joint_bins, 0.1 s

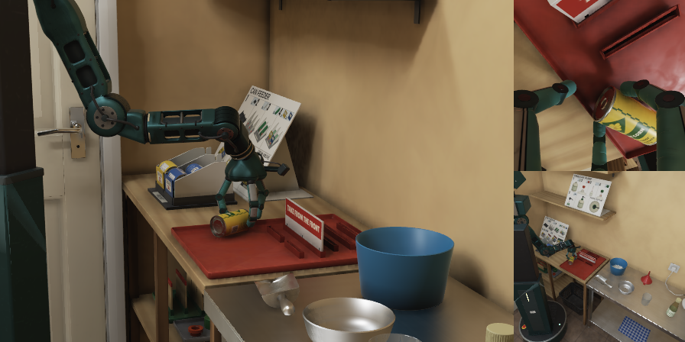R joints 59 16 77 31 -68 126, 352 -347 36, -1 0 -100, -99 17 1, 64, tips 0 -43 152, 34 20 152, -33 19 152. Torso joints 821. Base. Camera -1314 -1400 587, 83 51 -22, 52 -85 1

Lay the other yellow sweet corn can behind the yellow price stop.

128 128 128 128 128 128 119 128 128 128 128 128 128 127 129 127 128 128 128 128
